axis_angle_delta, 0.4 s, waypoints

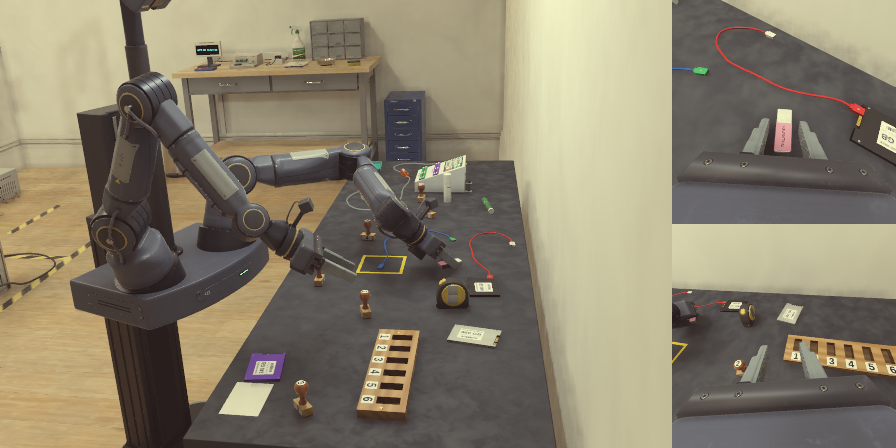R 584 -85 160, 70 47 -53, 56 -83 0, 44. L 611 368 16, 44 57 -69, 79 -61 0, 42. Base. Camera 1287 -1220 733, -51 79 -33, 85 52 -6

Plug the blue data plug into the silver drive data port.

right position: 0.0 0.1 -0.1
left position: -0.6 -0.4 5.4; rotation: -0.01 -0.01 -1.00 4.6
base: 0.0 0.0 0.0
